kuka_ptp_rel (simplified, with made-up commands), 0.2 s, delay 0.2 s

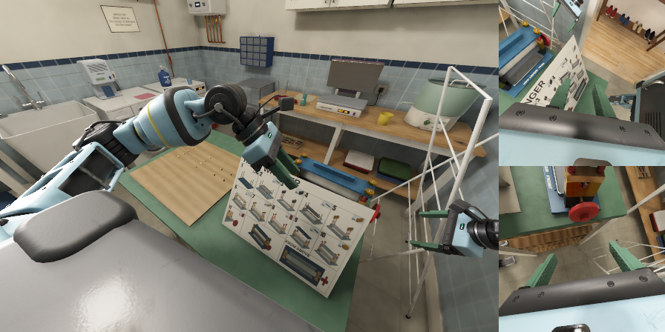R joints 90 54 -96 77 -74 42 -69, 598 -320 949, 40 42 -81, 91 -21 35, 98. L joints 90 49 -63 120 -75 65 -10, 393 76 1181, 8 -72 -69, -99 -16 5, 42. Torso joints 504. Base. Head 27 40. Camera 106 38 1439, 68 35 -64, 45 -89 0

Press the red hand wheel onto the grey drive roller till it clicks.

L: PTP_REL {A1 0.02, A2 -0.01, A3 -0.01, A4 0.04, A5 -0.02, A6 0.00, A7 0.05}
